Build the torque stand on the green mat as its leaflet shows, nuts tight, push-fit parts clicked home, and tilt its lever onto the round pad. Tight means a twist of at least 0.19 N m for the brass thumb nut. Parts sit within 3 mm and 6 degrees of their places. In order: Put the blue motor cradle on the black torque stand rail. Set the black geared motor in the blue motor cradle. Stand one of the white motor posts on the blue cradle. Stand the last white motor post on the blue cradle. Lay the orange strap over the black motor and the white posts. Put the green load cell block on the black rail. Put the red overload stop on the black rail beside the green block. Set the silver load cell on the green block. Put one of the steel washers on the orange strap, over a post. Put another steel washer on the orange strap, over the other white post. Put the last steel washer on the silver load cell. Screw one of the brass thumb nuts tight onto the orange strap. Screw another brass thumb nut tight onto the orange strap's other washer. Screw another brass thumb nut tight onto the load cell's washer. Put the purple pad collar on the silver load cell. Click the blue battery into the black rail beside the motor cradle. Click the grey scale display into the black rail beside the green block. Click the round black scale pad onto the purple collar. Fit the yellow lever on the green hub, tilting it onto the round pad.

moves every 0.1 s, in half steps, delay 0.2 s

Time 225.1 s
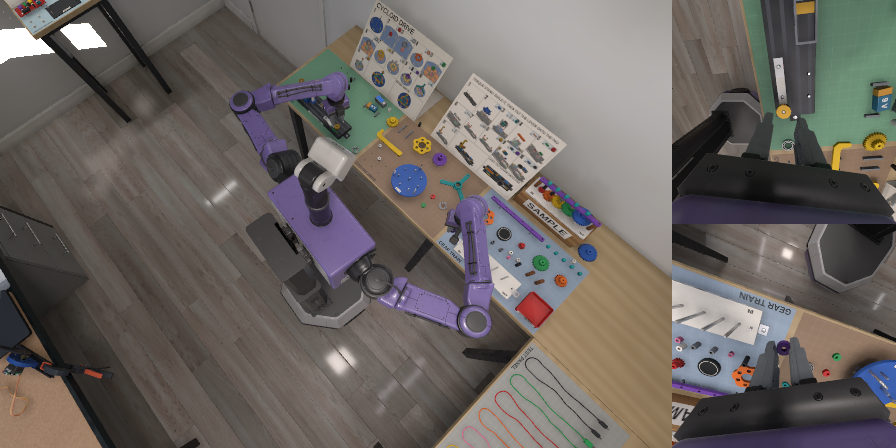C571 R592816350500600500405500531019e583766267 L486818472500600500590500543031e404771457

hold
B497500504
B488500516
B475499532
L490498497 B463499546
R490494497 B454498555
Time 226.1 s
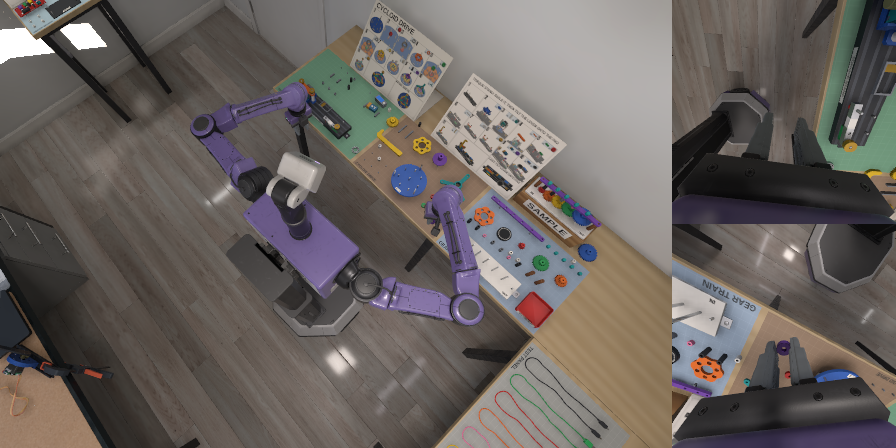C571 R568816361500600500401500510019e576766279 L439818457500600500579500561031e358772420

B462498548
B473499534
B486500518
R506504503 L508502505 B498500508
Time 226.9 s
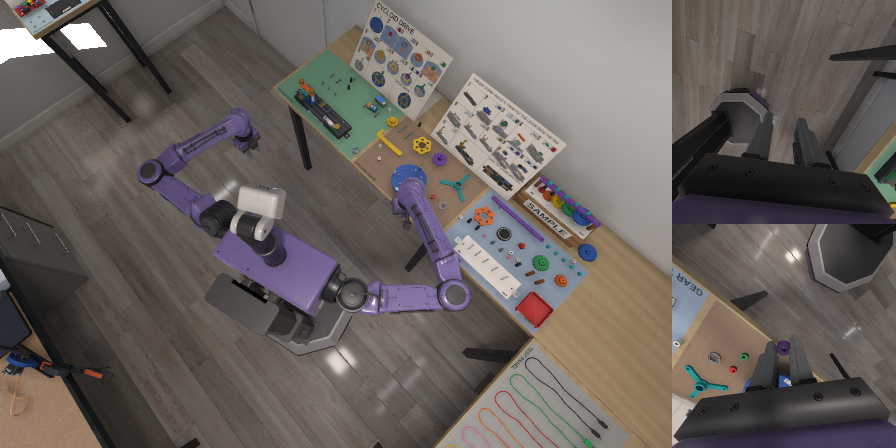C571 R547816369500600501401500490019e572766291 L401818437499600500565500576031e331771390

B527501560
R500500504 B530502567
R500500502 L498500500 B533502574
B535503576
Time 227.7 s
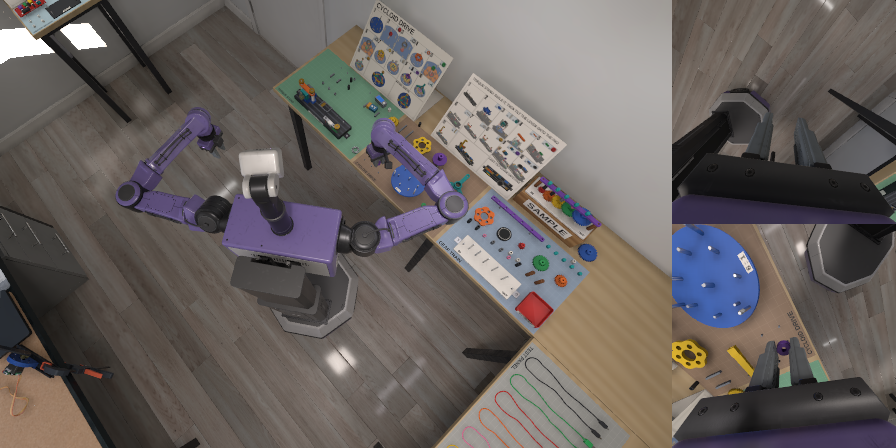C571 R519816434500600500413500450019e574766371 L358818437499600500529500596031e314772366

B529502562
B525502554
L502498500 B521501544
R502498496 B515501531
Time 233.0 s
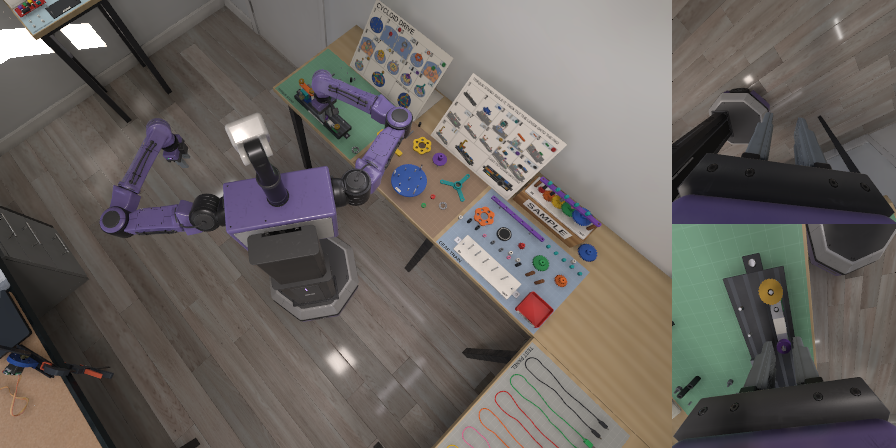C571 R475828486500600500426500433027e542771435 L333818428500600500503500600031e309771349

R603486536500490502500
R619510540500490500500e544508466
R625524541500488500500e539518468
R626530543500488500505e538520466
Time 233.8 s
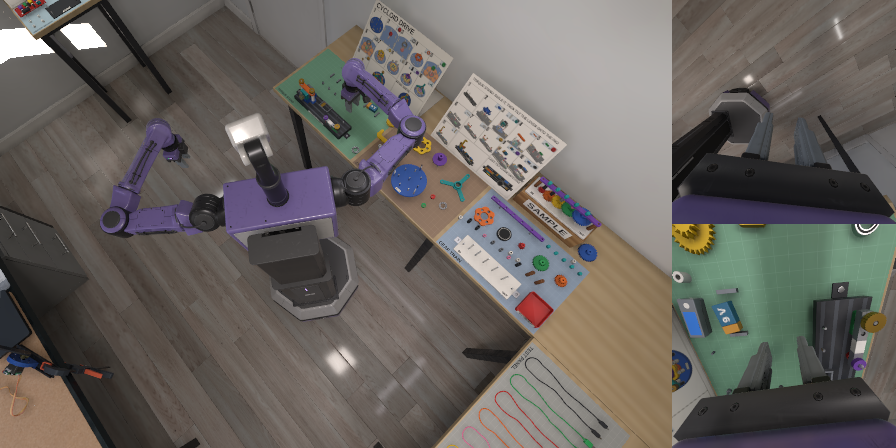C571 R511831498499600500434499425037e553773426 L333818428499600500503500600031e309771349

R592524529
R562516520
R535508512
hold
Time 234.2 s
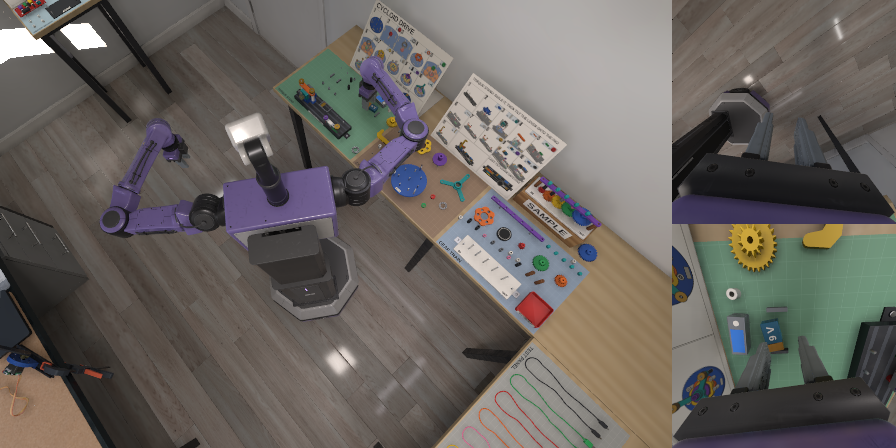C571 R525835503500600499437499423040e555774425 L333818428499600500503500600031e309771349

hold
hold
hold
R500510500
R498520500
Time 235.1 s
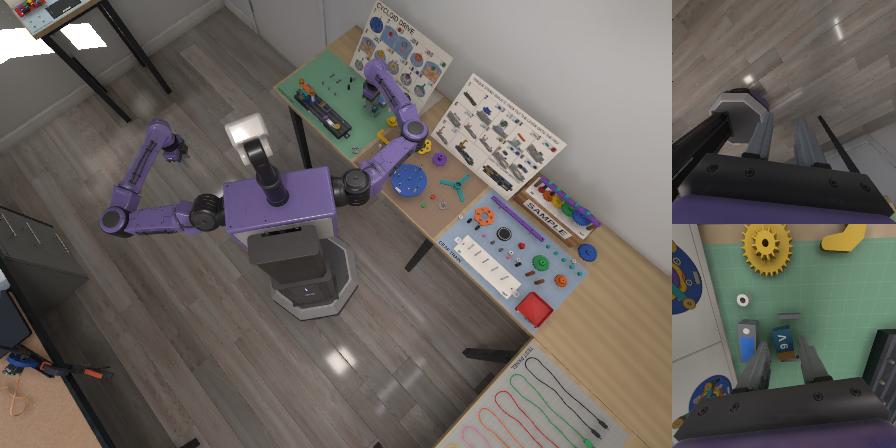C571 R526838503500600500437500423040e554775425 L333818428499600500503500600031e309771349

hold
R500504500
hold
R500500500500500500476
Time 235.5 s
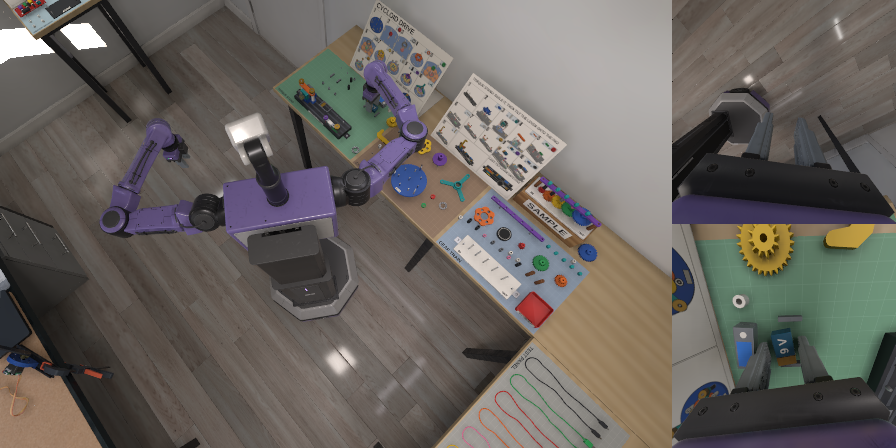C571 R526840503500600500437500423040e554776425 L333818428499600500503500600031e309771349

hold
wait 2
R500496500
R500482500
R496464500
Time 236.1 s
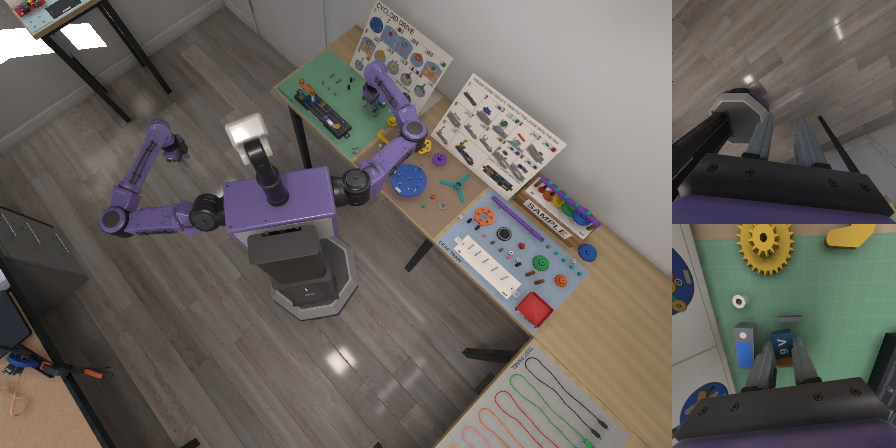C571 R526840503500600500437500423025e554776425 L333818428499600500503500600031e309771349

R478440498e500486502
R456424498500504500500e493480509
R422436500500506500500e480484520
R396460500500510500500e467492531
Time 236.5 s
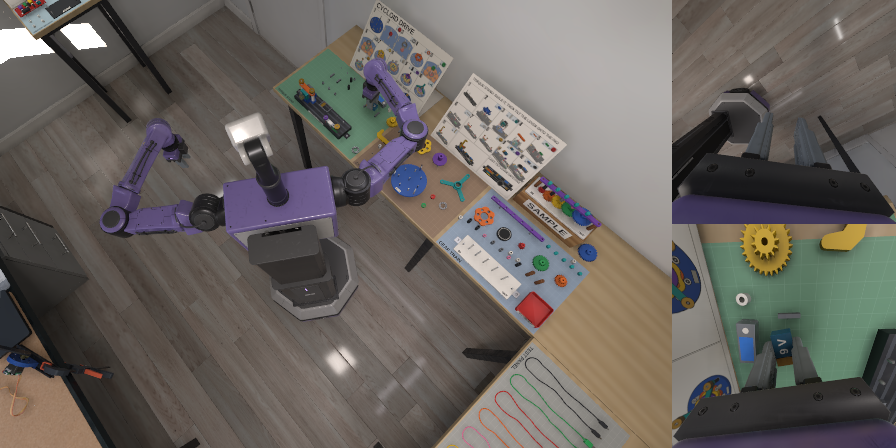C571 R524834503500600500436500423025e554774425 L333818428499600500503500600031e309771349

R375486500500510500500
R367502501500512500500
R365512501500510500500
R365514501500512500500e433504546
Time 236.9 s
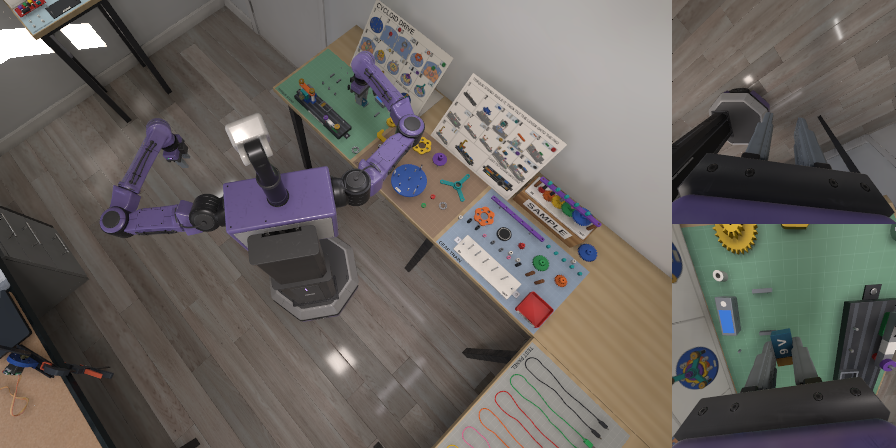C571 R505828503500600500432500427025e548773431 L333818428499600500503500600031e309771349

R367516499500512500500e429508543
R371516499500510502500e425508543
R394512499500508502500e437508532
R418508500502506502500e449502525
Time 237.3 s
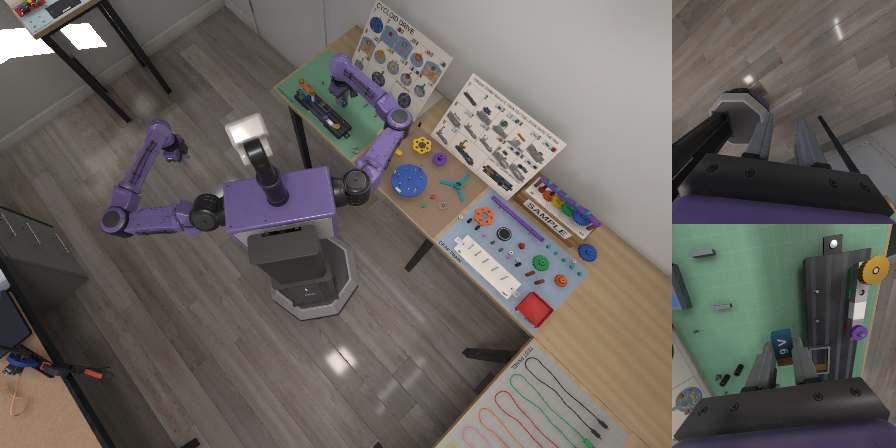C571 R484831503500600500428500431025e537773438 L333818428499600500503500600031e309771349

R450504499502504500500e468498515
Re485498507
hold
hold
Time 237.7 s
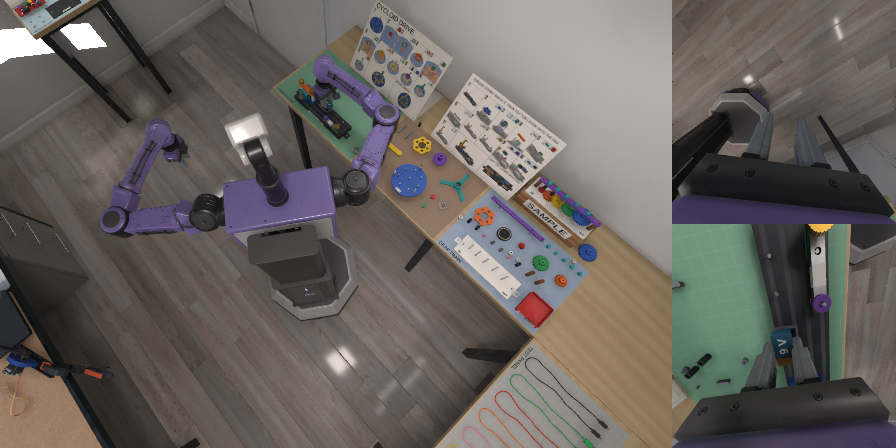C571 R474832503500600500426500433025e530773441 L333818428499600500503500600031e309771349

hold
R500500500
R500504500
R500508500
R500510500
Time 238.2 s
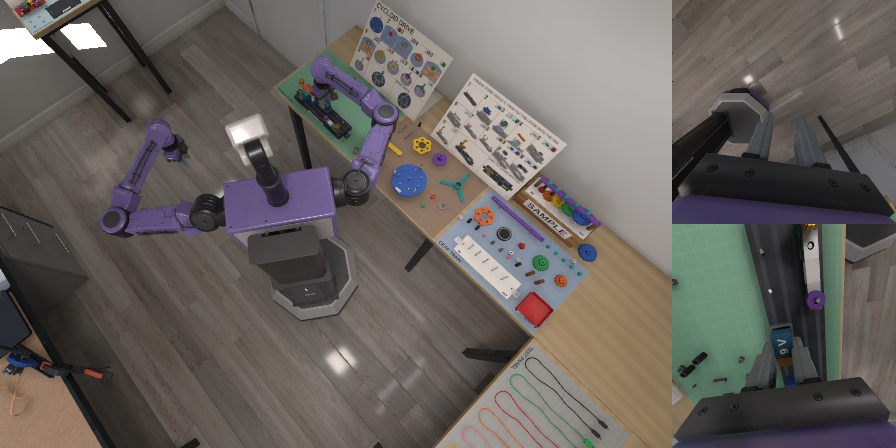C571 R474832503500600500426500433025e530773441 L333818428499600500503500600031e309771349

R500510500
R500510500
R500510500
R500514500
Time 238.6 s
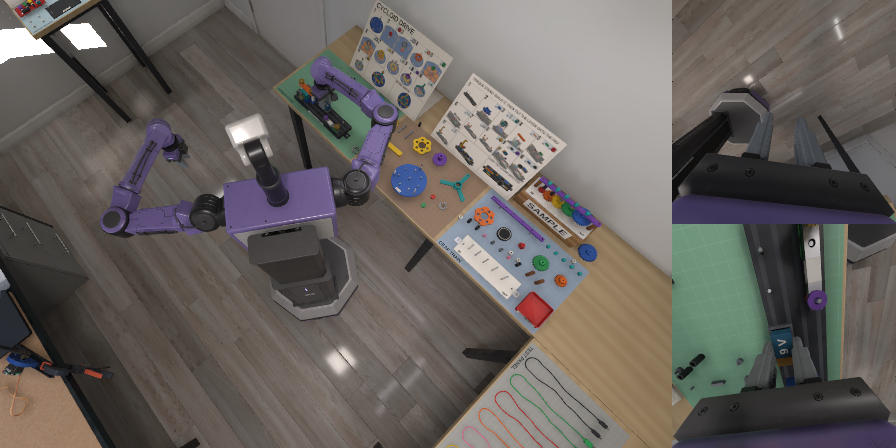C571 R474833503500600500426500433025e530774441 L333818428499600500503500600031e309771349

R500514500
R500514500
hold
hold
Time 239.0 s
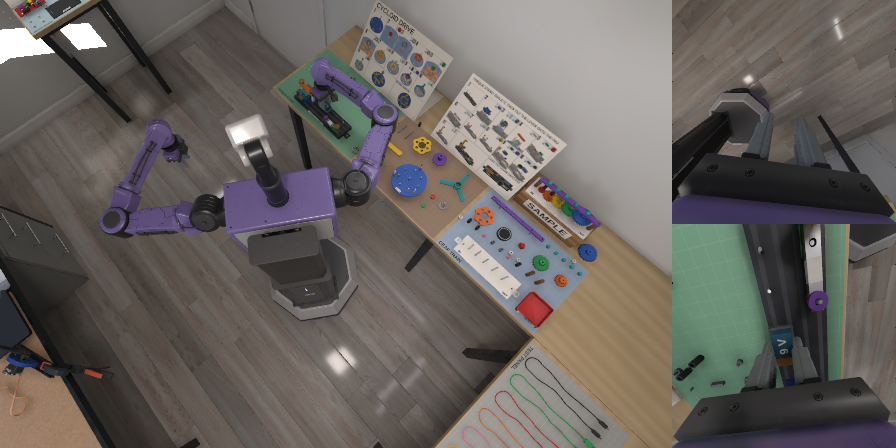C571 R474834503500600501426501433025e530774441 L333818428499600500503500600031e309771349

hold
R500516500
R500518500
R500520500
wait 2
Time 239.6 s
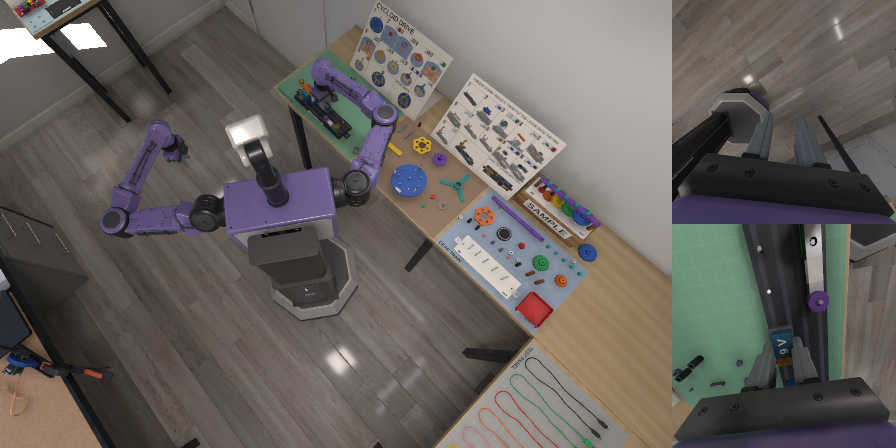C571 R474835503500600501426501433025e530775441 L333818428499600500503500600031e309771349

hold
R500508500
R500504500
R500500500
R500496500
hold
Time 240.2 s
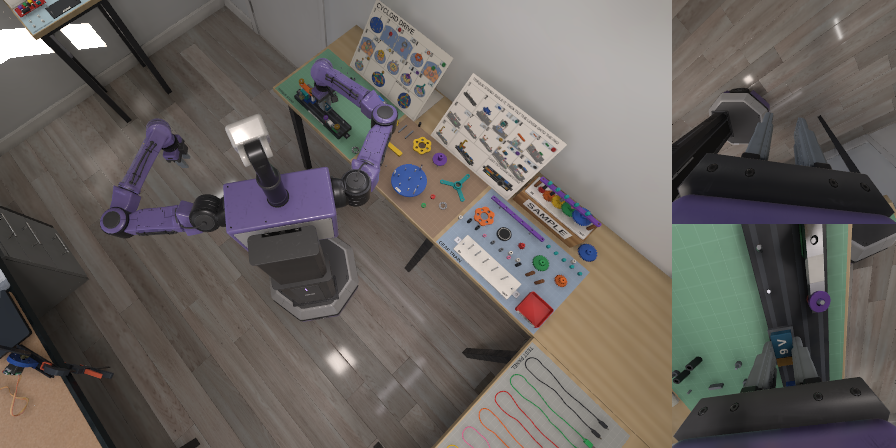C571 R474835503500600500426500433025e530774441 L333818428499600500503500600031e309771349

hold
hold
R500496500500500500510
R500496500500500500508
hold
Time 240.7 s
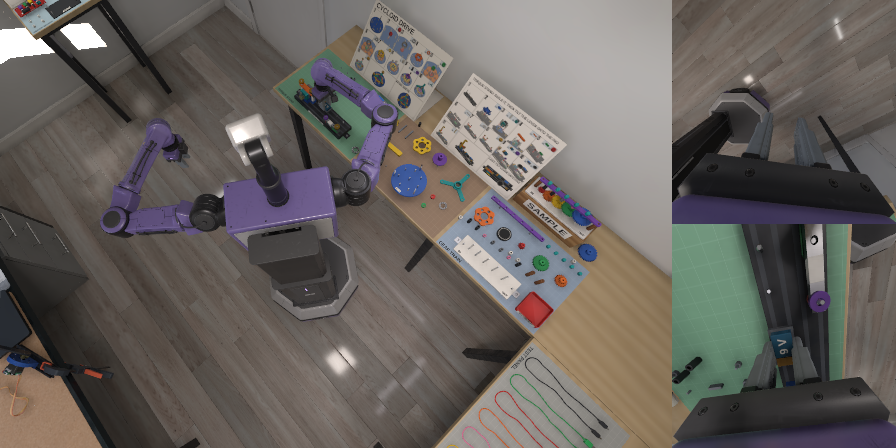C571 R474835503500600500426500433027e530774441 L333818429499600500503500600031e309771349

hold
R500492500
R500476500e502498498
R518460502500502500500
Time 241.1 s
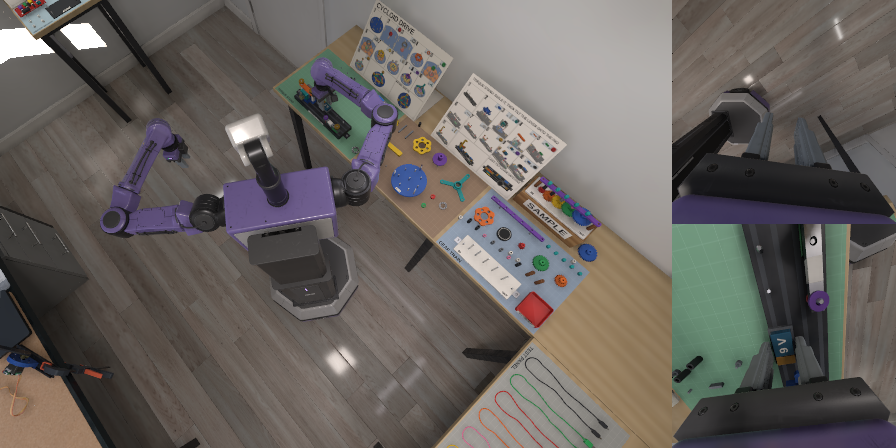C571 R474834503500600500426500433033e530774441 L333818428499600500503500600031e309771349

R548448505
R582454508500504500500
R607468513500506500500e557486472
R625486515500506500503e560500468
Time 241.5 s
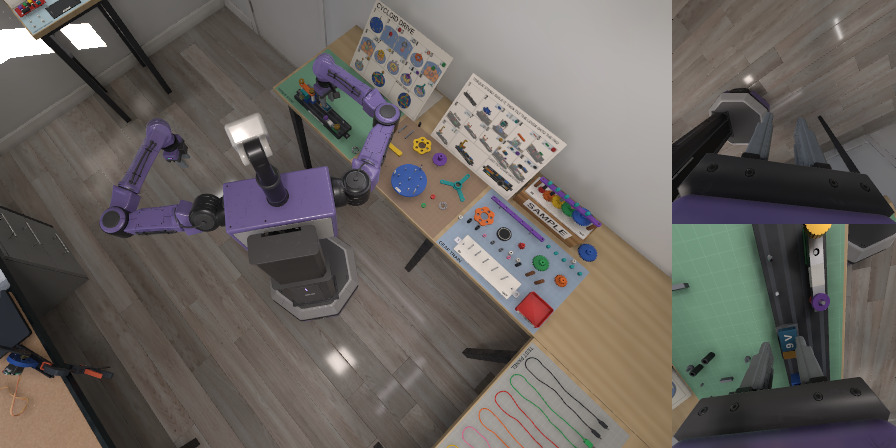C571 R479828504500600500425500434033e534772440 L333818428500600500503500600031e309771349

R631496515500506500500
R635500516500506500500
R635504514500508500500
R635504514e543504468
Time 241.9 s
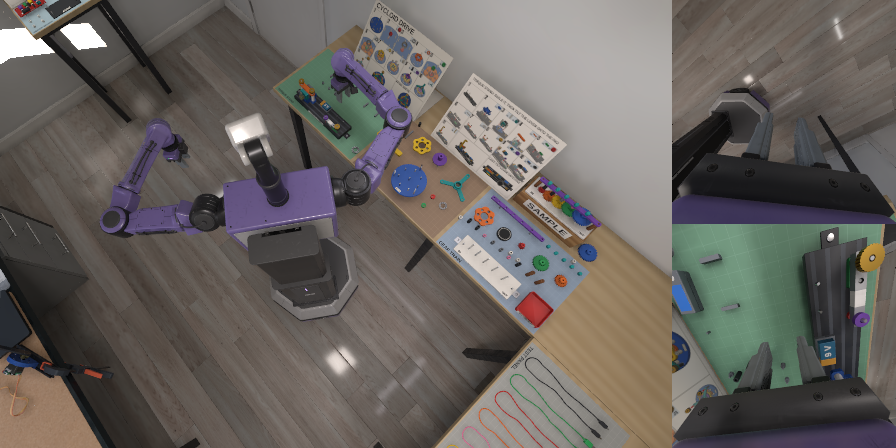C571 R502826507500600501422500437036e543771435 L333818428499600500503500600031e309771349

R635506514500508500500e537508472
R633512515
R629518515500506500500
R609530511500506498500
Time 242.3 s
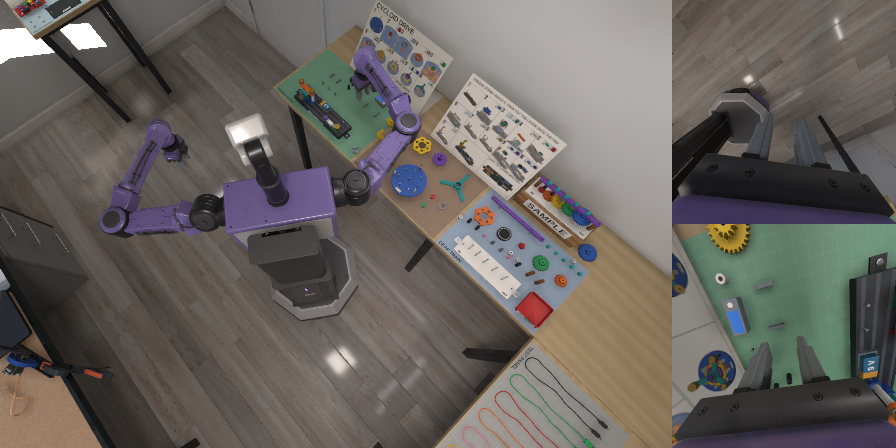C571 R523827509499600500420500440036e549772430 L333818428500600500503500600031e309771349

R580538508
R546536505
hold
hold
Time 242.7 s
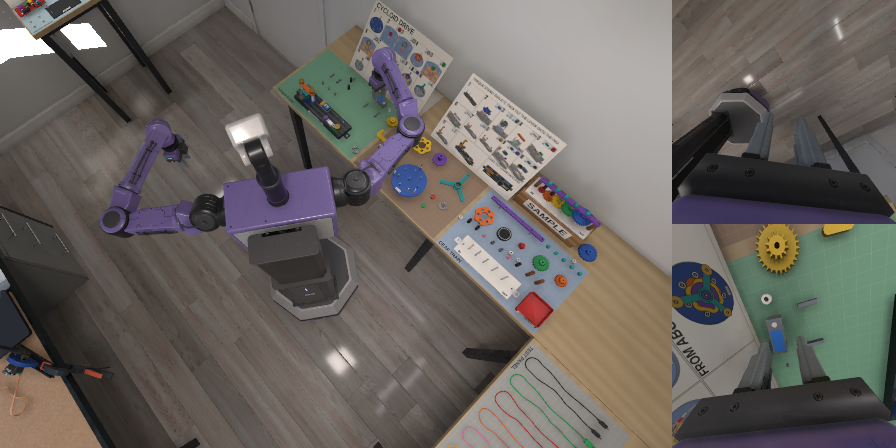C571 R535833511500600500419500441036e551773428 L333818428499600500503500600031e309771349

R502504500500500500500
hold
hold
R500500500
R500506500
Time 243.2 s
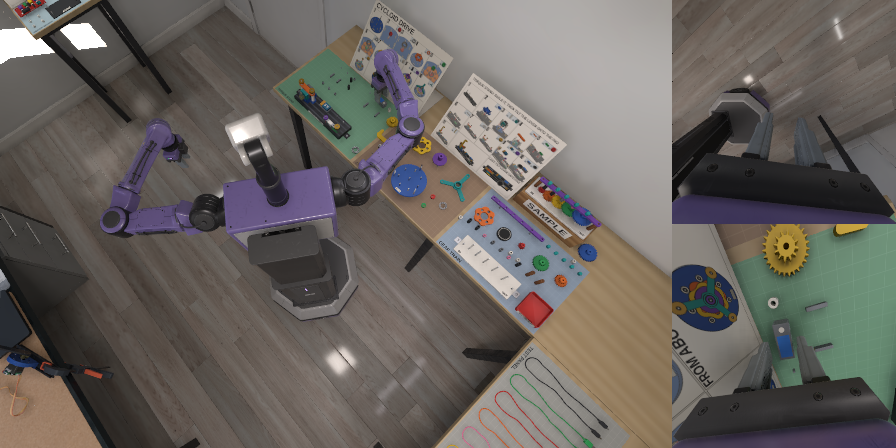C571 R536834511500600500419500442036e551774428 L333818428499600500503500600031e309771349

R500518498
R500530498
R500536500
R500534500
R500524500e496518504
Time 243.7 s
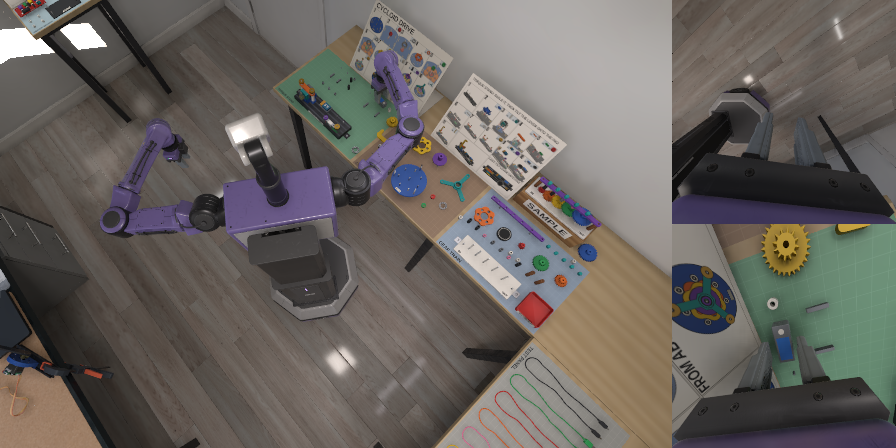C571 R536837510500600500419500442036e551775428 L333818428499600500503500600031e309771349

R500514500e498514500
R500506500e500508498
hold
hold
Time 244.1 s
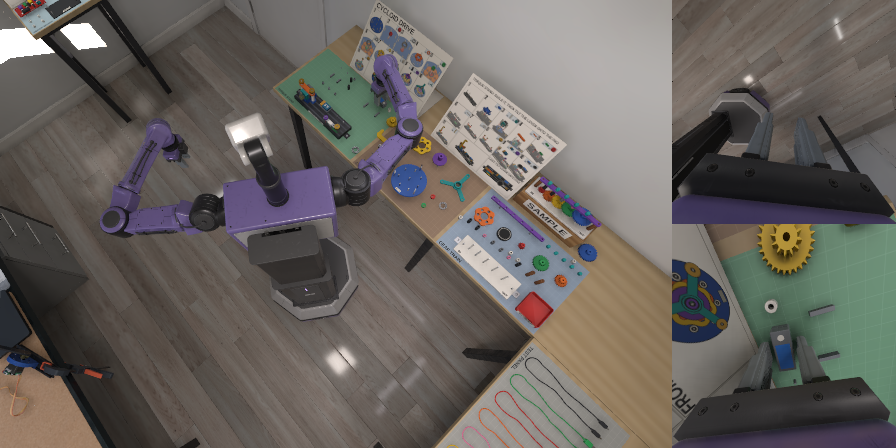C571 R536841511500600500419500442036e551777428 L333818428499600500503500600031e309771349

R500500500500500500478
hold
hold
hold
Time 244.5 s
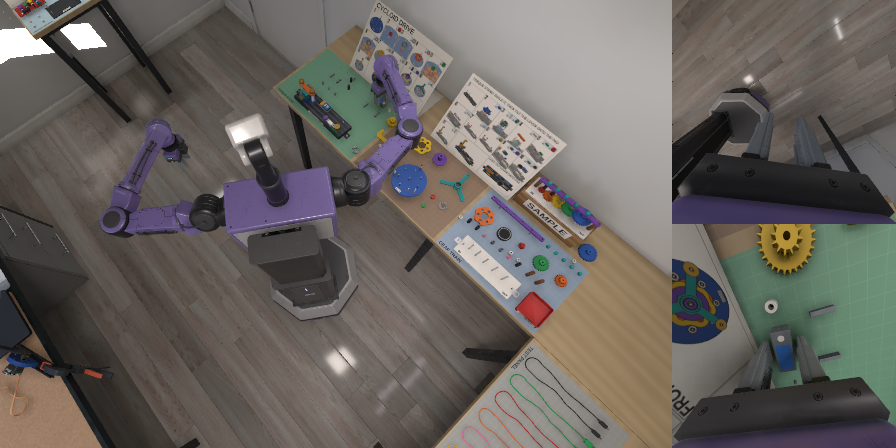C571 R536841511500600500419500442023e551777428 L333818428500600500503500600031e309771349

R500492500
R500476500
R485458492500498500500
R460444480500496500500
R429446467
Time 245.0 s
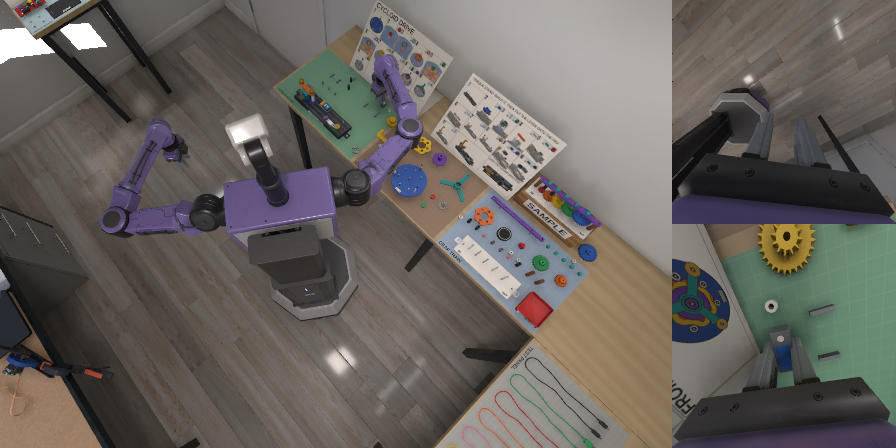C571 R535838510500600500419500441023e551776428 L333818429499600500503500600031e309771349

R406460456498494500500
R390474451498494500500e504492496
R383486448498492500500e500500498
R379492446498492502500
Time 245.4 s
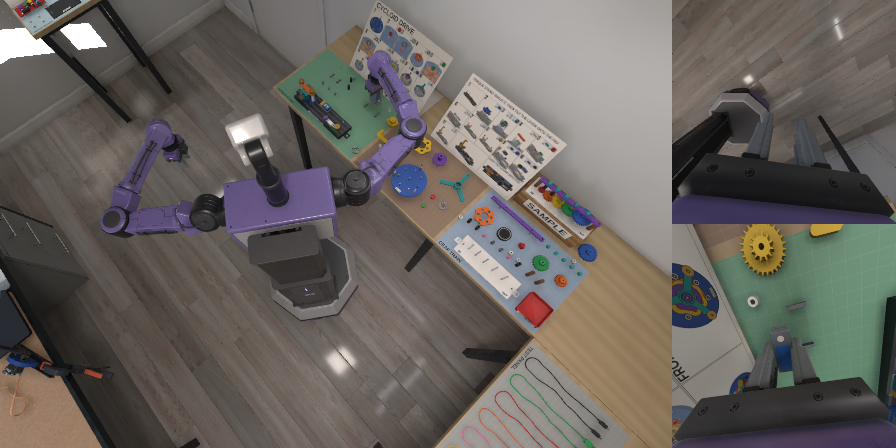C571 R525831506500600501420501440023e553772426 L333818428499600500503500600031e309771349

R377494443500492502500
R379496444500492502500
R381500446e480500518
R396506453498494500500e474504523
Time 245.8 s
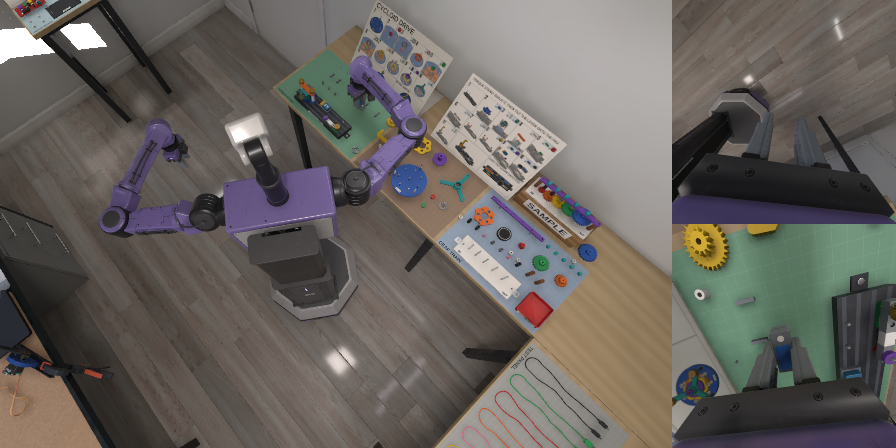C571 R506830497500600500423500436023e552772427 L333818428499600500503500600031e309771349

R419516464
R448516477
R473512487500498502500
R489506493
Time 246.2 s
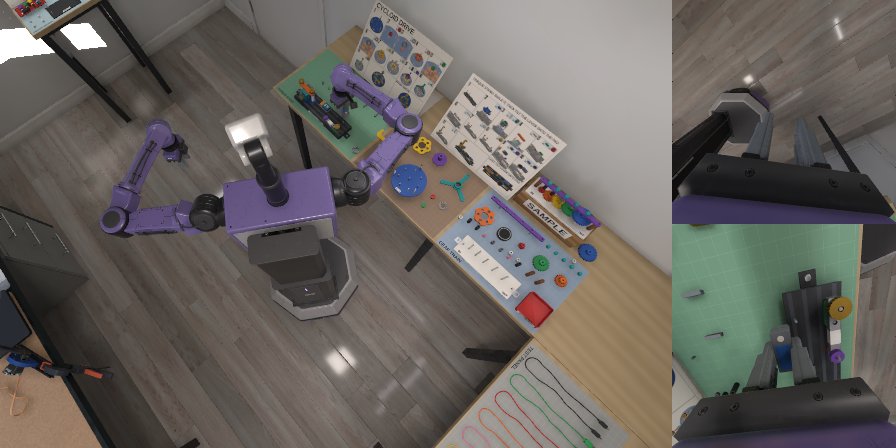C571 R490831490500600500425500434023e548773430 L333818428500600500503500600031e309771349

hold
hold
hold
R500500498
